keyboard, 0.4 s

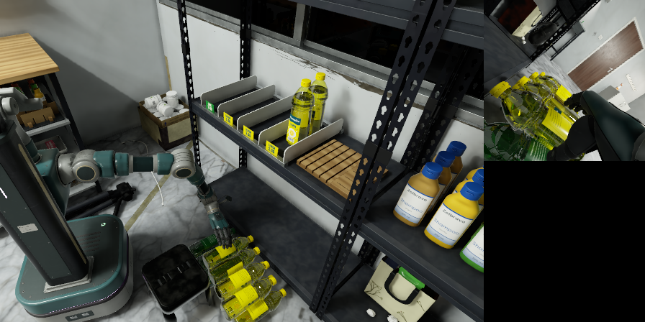R -69 1205 854, 7 88 -47, 50 -44 -74, 91, tips 15 -6 124, 21 100 125, 4 100 125, -13 101 122, -27 97 106. Base. Camera 1360, 1 64 77, 100 -1 0

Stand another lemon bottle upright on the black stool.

> d8 f34 s15 q1 x16 thumb 0 10 2 index 0 -5 1 middle 0 -2 0 ring 0 -4 0 little 0 -3 2
